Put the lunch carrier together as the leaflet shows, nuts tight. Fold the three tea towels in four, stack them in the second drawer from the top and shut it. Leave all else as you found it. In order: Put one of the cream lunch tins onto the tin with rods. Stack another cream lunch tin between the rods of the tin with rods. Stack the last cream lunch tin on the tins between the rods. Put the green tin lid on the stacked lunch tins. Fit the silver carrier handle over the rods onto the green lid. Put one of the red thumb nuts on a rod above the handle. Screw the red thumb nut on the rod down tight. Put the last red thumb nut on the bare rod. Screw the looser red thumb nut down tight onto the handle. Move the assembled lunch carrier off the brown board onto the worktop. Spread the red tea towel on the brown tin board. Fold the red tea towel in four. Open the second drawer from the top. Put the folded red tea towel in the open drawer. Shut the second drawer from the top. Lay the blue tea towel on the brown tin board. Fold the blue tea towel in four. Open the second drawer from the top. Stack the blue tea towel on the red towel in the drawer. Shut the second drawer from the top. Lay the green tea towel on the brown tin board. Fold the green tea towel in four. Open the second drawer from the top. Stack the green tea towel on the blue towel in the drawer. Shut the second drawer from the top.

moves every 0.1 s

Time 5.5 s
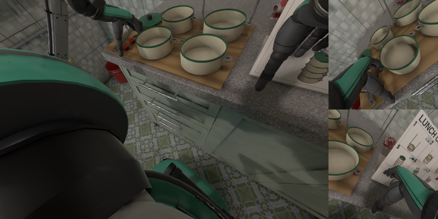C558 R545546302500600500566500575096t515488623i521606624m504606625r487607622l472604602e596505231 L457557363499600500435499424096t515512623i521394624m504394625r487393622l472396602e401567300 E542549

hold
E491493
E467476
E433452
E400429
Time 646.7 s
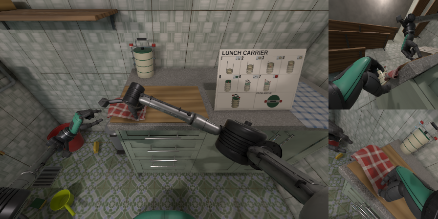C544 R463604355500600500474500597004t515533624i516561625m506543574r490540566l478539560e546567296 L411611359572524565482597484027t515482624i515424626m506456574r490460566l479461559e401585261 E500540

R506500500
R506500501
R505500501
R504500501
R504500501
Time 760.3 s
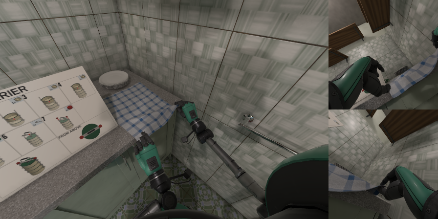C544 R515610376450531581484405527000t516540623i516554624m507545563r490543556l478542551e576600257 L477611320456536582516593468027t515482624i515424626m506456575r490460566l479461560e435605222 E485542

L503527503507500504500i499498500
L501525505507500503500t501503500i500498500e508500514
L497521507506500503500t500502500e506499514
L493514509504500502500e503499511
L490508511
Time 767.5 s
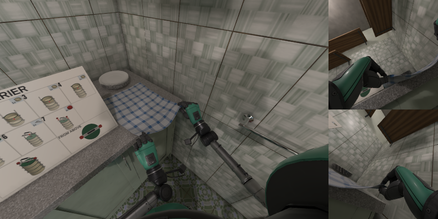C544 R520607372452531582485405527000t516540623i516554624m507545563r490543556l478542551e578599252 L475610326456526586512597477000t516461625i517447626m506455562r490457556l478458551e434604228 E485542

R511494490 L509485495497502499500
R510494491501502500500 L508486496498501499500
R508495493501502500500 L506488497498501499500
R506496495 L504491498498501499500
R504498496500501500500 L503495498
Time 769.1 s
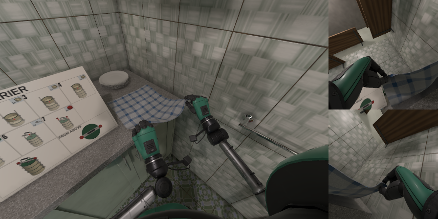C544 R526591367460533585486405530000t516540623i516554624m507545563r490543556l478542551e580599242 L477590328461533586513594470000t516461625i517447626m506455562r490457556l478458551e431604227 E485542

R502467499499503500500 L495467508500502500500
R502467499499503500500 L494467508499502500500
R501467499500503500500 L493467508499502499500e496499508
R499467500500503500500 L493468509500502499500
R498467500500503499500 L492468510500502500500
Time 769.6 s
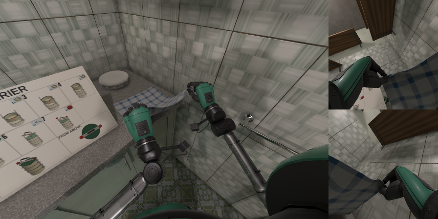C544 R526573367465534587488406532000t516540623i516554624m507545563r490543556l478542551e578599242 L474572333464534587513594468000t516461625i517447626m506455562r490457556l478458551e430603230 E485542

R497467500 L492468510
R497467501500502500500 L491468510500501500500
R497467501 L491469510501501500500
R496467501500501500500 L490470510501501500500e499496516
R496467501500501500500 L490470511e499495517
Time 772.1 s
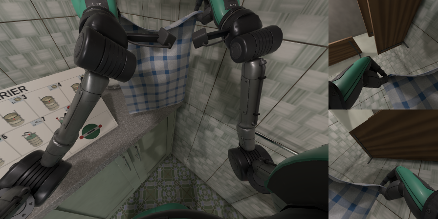C544 R522507367475534591491406533000t516540623i516554624m507545563r490543556l478542551e563590290 L461507349467534588512594468000t516460625i517446626m506455562r490457556l478458551e425575275 E485542

hold
hold
hold
hold
hold
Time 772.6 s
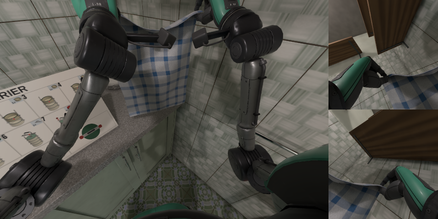C544 R522507367475534591491406533000t516540623i516554624m507545563r490543556l478542551e563590290 L461507349467534588512594468000t516460625i517446626m506455562r490457556l478458551e425575275 E485542

hold
hold
hold
hold
hold
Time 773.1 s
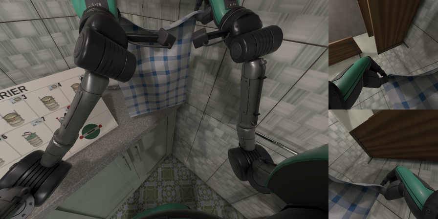C544 R522507367475534591491406533000t516540623i516554624m507545563r490543556l478542551e563590290 L461507349467534588512594468000t516460625i517446626m506455562r490457556l478458551e425575275 E485542

hold
hold
hold
hold
hold
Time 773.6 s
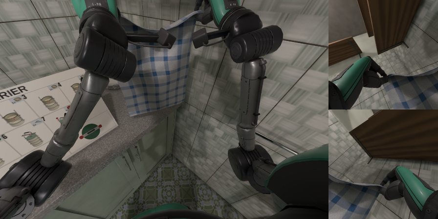C544 R522507367475534591491406533000t516540623i516554624m507545563r490543556l478542551e563590290 L461507349467534588512594468000t516460625i517446626m506455562r490457556l478458551e425575275 E485542

hold
hold
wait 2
E507501
E526505
E550510
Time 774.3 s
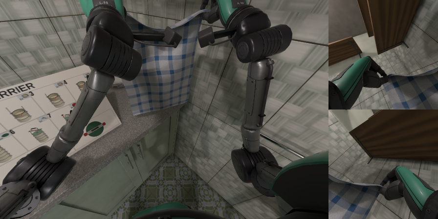C545 R530507365480534592493406533000t516540623i516554624m507545563r490543556l478542551e566590286 L468507351472534590510594467000t516460625i517446626m506455562r490457556l478458551e428575279 E488543

E561512
E550510
hold
hold
hold
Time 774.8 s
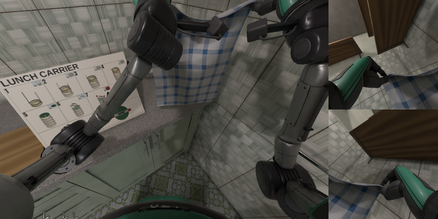C547 R556506357499534594500406534000t516540623i516554624m507545563r490543556l478542551e576589272 L492506355491534594503594466000t516460625i517446626m506455562r490457556l478458551e438574293 E500545

hold
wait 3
B498503500
B494508501
R498499499 B489514501
B485521502
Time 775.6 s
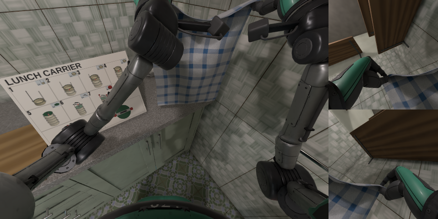C548 R556507356499534594500406534000t516540623i516554624m507545563r490543556l478542551e575589271 L493506355491535593503594466000t516460625i517446626m506455562r490457556l478458551e438574292 E500545

B480527503
B476532503
B473536503
B471539504
L499499499 B470540504
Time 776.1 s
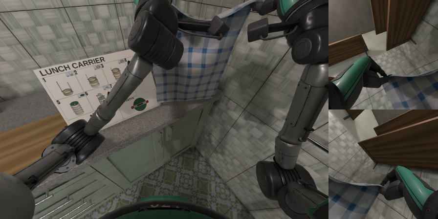C547 R556506357500534594500406534000t516540623i516554624m507545563r490543556l478542551e576589272 L493506355491534594503594466000t516460625i517446626m506455562r490457556l478458551e438574293 E500545

B469541504
B470540504
B471539504
B473536504
B475533503
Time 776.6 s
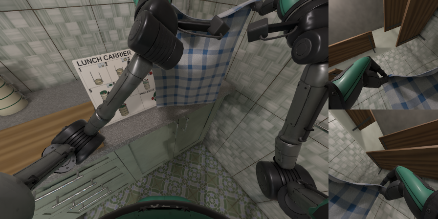C547 R556506357500534594500406534000t516540623i516554624m507545563r490543556l478542551e574589271 L493506355491534594503594466000t516460625i517446626m506455562r490457556l478458551e437574292 E500545

B479528503
B484522502
B489515501
B493509501
B497504501
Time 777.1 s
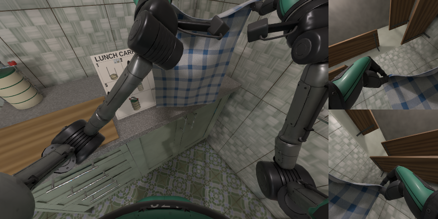C547 R556506357500534594500406534000t516540623i516554624m507545563r490543556l478542551e577589272 L493506355491534594503594466000t516460625i517446626m506455562r490457556l478458551e439574293 E500545

B498504503
B495508507
B491514512
B488519516
B486523519
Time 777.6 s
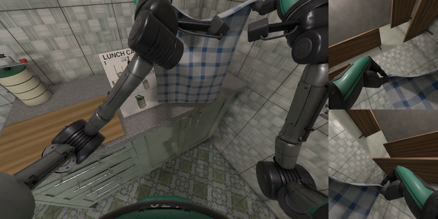C547 R556506357499534594500406534000t516540623i516554624m507545563r490543556l478542551e575589271 L493506355491534593503594466000t516460625i517446626m506455562r490457556l478458551e438574292 E500545

B483527523
B480531527
B478535530
B476537532
B474540534
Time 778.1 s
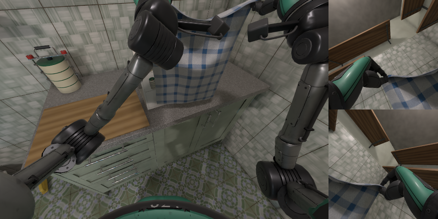C547 R556506357500534594500406534000t516540623i516554624m507545563r490543556l478542551e576589271 L493506355491534594503594466000t516460625i517446626m506455562r490457556l478458551e438574292 E500545

B472542537
B471544538
B471545539
B471546539
B470545540
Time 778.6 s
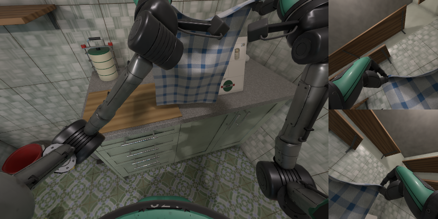C547 R556506357500534594500406534000t516540623i516554624m507545563r490543556l478542551e576589272 L493506355491534594503594466000t516460625i517446626m506455562r490457556l478458551e439574293 E500545

B470545539
B471544538
B473542536
B474539535
B476537532
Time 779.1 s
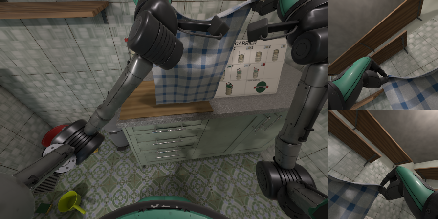C547 R556506357500534594500406534000t516540623i516554624m507545563r490543556l478542551e576589272 L493506355491534594503594466000t516460625i517446626m506455562r490457556l478458551e439574293 E500545

B478534529
B481531526
B483527523
B486523520
B489518516
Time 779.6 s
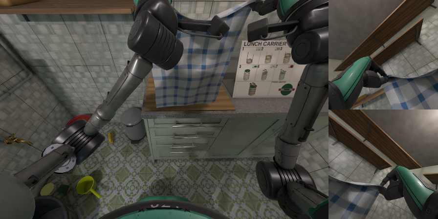C547 R556506357500534594500406534000t516540623i516554624m507545563r490543556l478542551e577589272 L493506355491534594503594466000t516460625i517446626m506455562r490457556l478458551e439574293 E500545

B492513511
B495508507
hold
hold
hold
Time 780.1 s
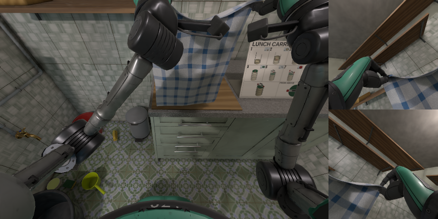C547 R556506357500534594500406534000t516540623i516554624m507545563r490543556l478542551e576589272 L493506355491534594503594466000t516460625i517446626m506455562r490457556l478458551e439574293 E500545

hold
hold
hold
hold
hold
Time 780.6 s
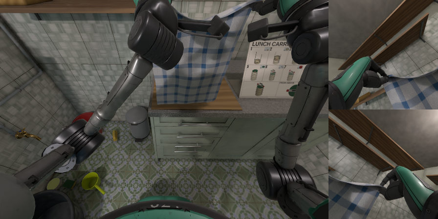C547 R556506357500534594500406534000t516540623i516554624m507545563r490543556l478542551e576589272 L493506355491534594503594466000t516460625i517446626m506455562r490457556l478458551e439574293 E500545

hold
hold
hold
hold
hold
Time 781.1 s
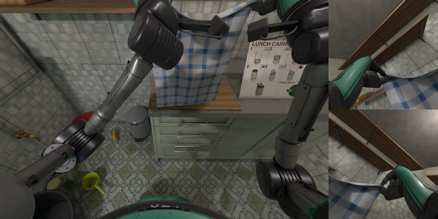C547 R556506357500534594500406534000t516540623i516554624m507545563r490543556l478542551e576589272 L493506355491534594503594466000t516460625i517446626m506455562r490457556l478458551e439574293 E500545

hold
hold
hold
hold
hold
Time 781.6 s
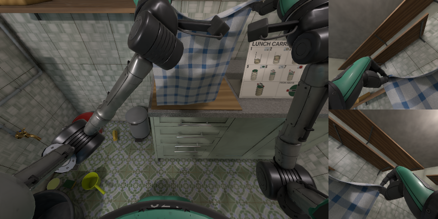C547 R556506357500534594500406534000t516540623i516554624m507545563r490543556l478542551e576589272 L493506355491534594503594466000t516460625i517446626m506455562r490457556l478458551e439574293 E500545

hold
hold
hold
hold
hold
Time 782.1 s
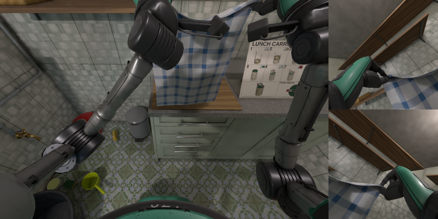C547 R556506357500534594500406534000t516540623i516554624m507545563r490543556l478542551e576589272 L493506355491534594503594466000t516460625i517446626m506455562r490457556l478458551e439574293 E500545

hold
hold
hold
B494497500
B485490499
B478484499
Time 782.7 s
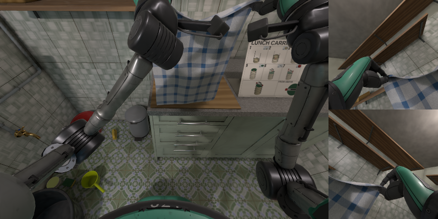C548 R556506357500535594500406535000t516540623i516554624m507545563r490543556l478542551e576589271 L493506355491535593504594465000t516460625i517446626m506455562r490457556l478458551e439574292 E500545

B476482498
B480486499
B490493499
hold
hold
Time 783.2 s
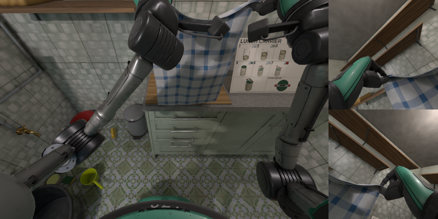C547 R556506356500534594500406534000t516540623i516554624m507545563r490543556l478542551e576589272 L493506355491534594503594466000t516460625i517446626m506455562r490457556l478458551e439574293 E500545

hold
hold
hold
hold
hold
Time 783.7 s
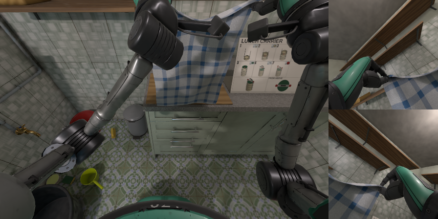C547 R556506357500534594500406534000t516540623i516554624m507545563r490543556l478542551e575589272 L493506355491534594503594466000t516460625i517446626m506455562r490457556l478458551e438574294 E500545

hold
hold
hold
hold
hold
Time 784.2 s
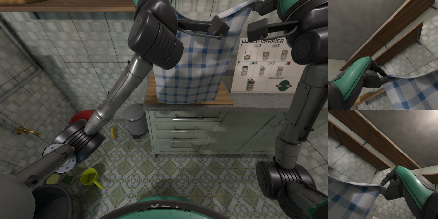C547 R556506357500534594500406534000t516540623i516554624m507545563r490543556l478542551e576589272 L493506355491534594503594466000t516460625i517446626m506455562r490457556l478458551e439574293 E500545

hold
hold
hold
hold
R498502499 L498501499
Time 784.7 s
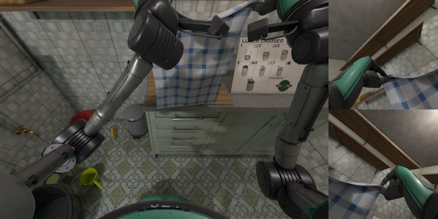C547 R556506357500534594500406534000t516540623i516554624m507545563r490543556l478542551e576589272 L493506355491534594503594466000t516460625i517446626m506455562r490457556l478458551e439574293 E500545

R495504498499500500500 L495504499499500500500
R491508498498500500500 L490509498498500500500
R486513497497500500500 L486513497497500500500
R483517496496500500500 L481517497496500499500
R480519495495500500500 L479519497496500499500
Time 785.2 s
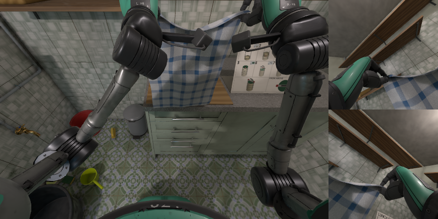C547 R550513355500539592500408539000t516540623i516554624m507545563r490543556l478542551e573592269 L486513354492539592504592461000t516460625i517446626m506455562r490457556l478458551e433578289 E500545

R481522496495500500500 L479521497496500500500
R482523497496500500500 L481523498496500500500
R484525498496499500500 L483524499495500500500
R486526499495499500500 L485525500495499500500
R488527500495500500500 L487526500495499499500
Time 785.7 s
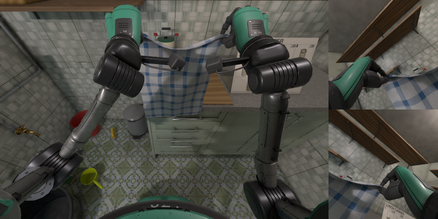C547 R541527354499546589500411546000t516540623i516554624m507545563r490543556l478542551e567597262 L476526353492546588504589454000t516460625i517446626m506455562r490457556l478458551e423584280 E500545

R489527501495500500500 L488527501495500499500
R489527501495500500500e503505485 L488527501495500500500
R489527501496500500500e506504485 L488527502496500500500
R490528502496500500500e507503486 L489528502496500500500
R491528503495500500500 L490528502495500500500
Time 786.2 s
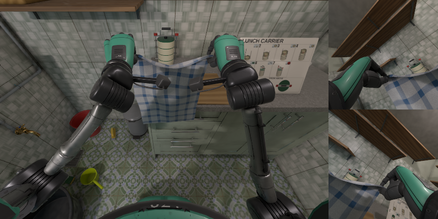C547 R535542354499553585500415553000t516540623i517554624m507545563r490543556l478542551e568600254 L470542354492553584505585447000t516460625i517446626m506455562r490457556l478458551e414588270 E500545

R492527505495500499500 L491527504495500499500
R492528507495500500500 L492527507495500499500
R494527510496500500500 L493527510496499500500
R495526513496500500500 L495527513496499500500
R497525515496500500500 L497526516496500500500
